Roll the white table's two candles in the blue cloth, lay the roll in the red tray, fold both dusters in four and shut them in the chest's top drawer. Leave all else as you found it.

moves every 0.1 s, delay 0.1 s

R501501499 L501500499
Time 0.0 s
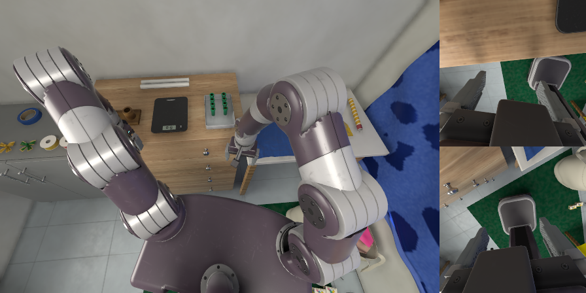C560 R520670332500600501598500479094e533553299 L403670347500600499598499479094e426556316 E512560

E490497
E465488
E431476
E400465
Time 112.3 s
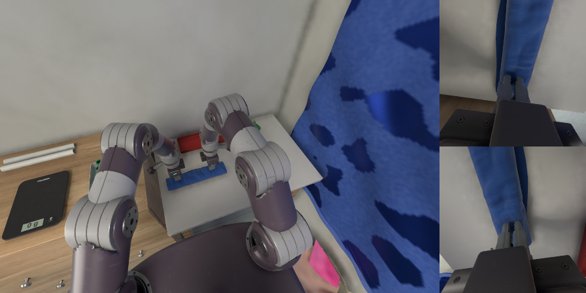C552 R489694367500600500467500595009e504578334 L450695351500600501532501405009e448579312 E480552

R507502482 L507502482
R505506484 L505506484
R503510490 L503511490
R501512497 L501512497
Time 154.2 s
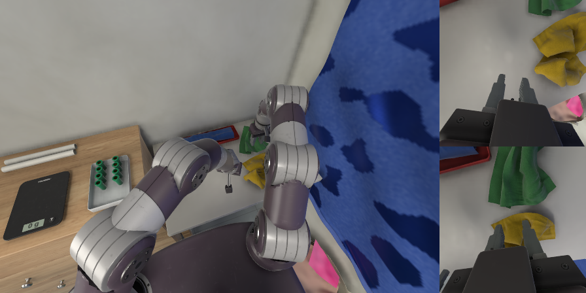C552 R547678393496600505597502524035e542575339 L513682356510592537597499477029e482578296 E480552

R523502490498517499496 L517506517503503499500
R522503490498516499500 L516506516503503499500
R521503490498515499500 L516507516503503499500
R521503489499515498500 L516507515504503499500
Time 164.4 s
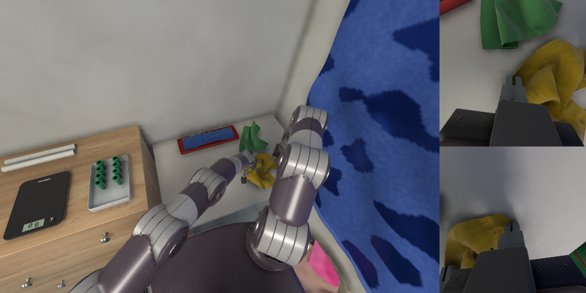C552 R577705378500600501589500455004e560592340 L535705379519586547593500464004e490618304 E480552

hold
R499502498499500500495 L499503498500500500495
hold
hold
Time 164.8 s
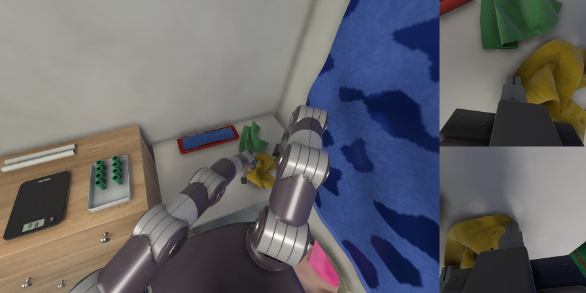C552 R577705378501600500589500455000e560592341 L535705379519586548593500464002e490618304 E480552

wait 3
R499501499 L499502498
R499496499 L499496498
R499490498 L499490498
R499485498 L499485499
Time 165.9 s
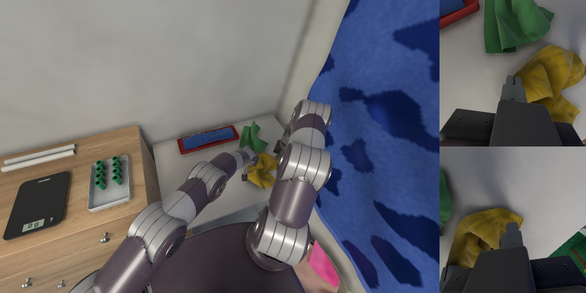C552 R576697378500600500589500455000e559585338 L535696379519586547593500464002e490609304 E480552

L499497498
R499501499
L500500499
hold
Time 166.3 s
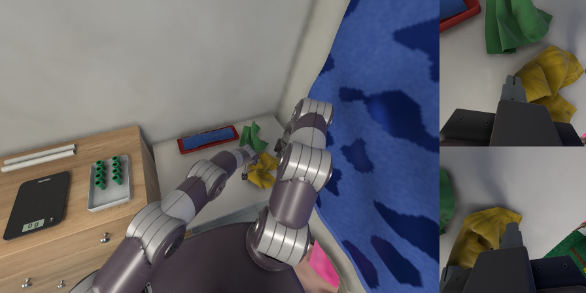C552 R576696378500600500589500455000e559585338 L535695379519586547593500464002e490608304 E480552

hold
hold
R500500499500500500540
hold
hold
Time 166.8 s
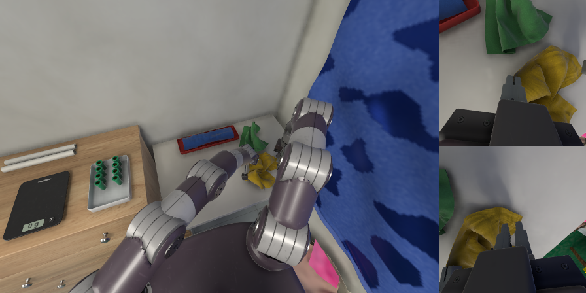C552 R576696378500600500589500455028e559585338 L535695379519586547593500464002e490608304 E480552

hold
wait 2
R499505500501499500495
R499509501501499500489
R500511501500498500500
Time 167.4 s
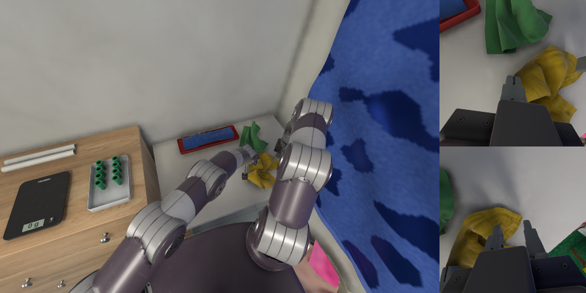C552 R576697378500600500589500455035e559585338 L535695379519586547593500464002e490608304 E480552

R500512501500498500500
R500513500
R500513499500499500500
R500512499
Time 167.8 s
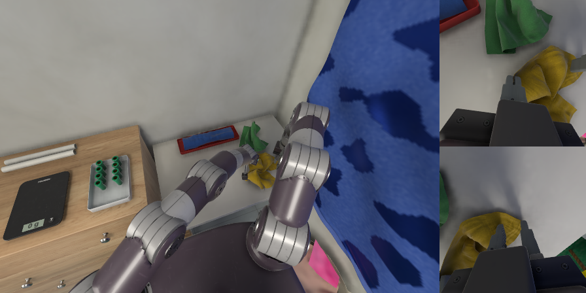C552 R576702379500600500590500457029e560591340 L535695379519586547593500464002e490608304 E480552

R499511499
R499506499
R499502499501500500497
hold
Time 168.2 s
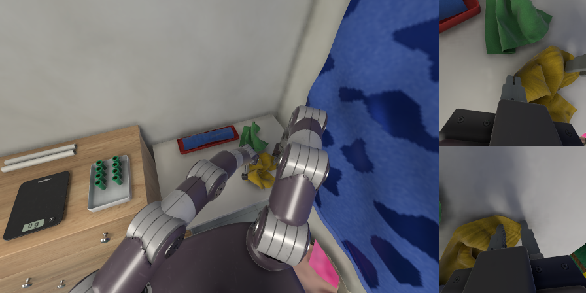C552 R576705379500600500591500458029e560593341 L535695379519586547593500464002e490608304 E480552

hold
hold
hold
R499502498500500500497
hold
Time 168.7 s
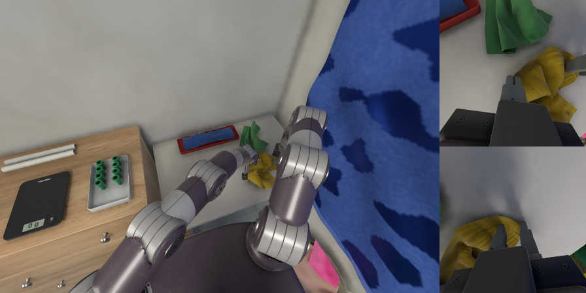C552 R576705379500600500591500458023e560593341 L535695379519586547593500464002e490608304 E480552

hold
hold
R499502499500500500494
hold
hold
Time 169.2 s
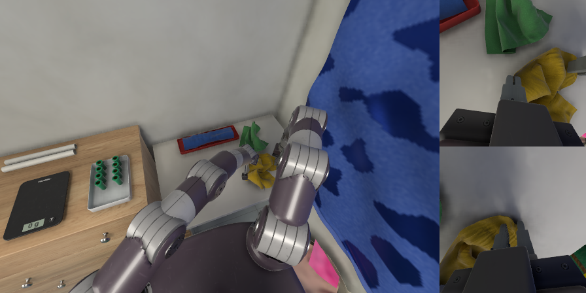C552 R576705379500600500591500458017e560593341 L535695379519586547593500464002e490608304 E480552

hold
R499502499500500500496
hold
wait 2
R499502499500500500496
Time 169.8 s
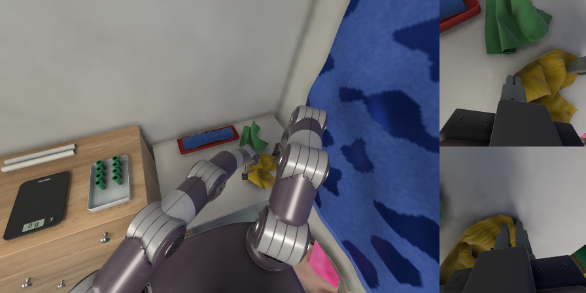C552 R576705379500600500591500458014e560593341 L535695379519586547593500464002e490608304 E480552

R498502499
hold
hold
R499502499500500500497
hold
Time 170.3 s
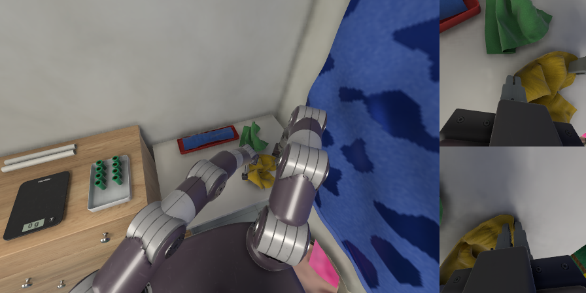C552 R576705379500600500591500458009e560593341 L535695379519586547593500464002e490608304 E480552

R499502499500501500495
hold
R499502499500500500500
hold
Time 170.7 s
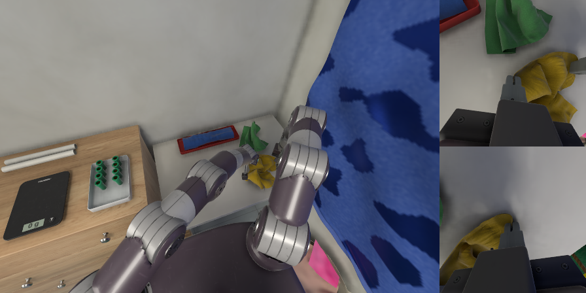C552 R576705380500600500591500458002e560593341 L535695379519586547593500464002e490608304 E480552

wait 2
R498488499501496500500 L496490497
R497473500502492501500 L493479494500501500500
R497464501502491501500 L491472492
R496464500502491500500 L490473492499501500500
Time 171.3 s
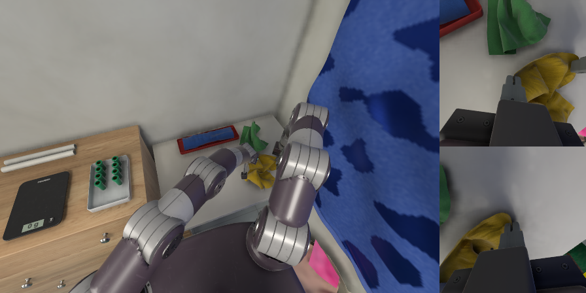C552 R575700379500600502593501463002e559588339 L534691378519586547593500463002e489603303 E480552

R495466500502490500500 L490474492
R494467501502490501500 L489474493500501501500
R494468501502490501500 L487475492500501501500
R493467501503489501500 L485474492500501500500
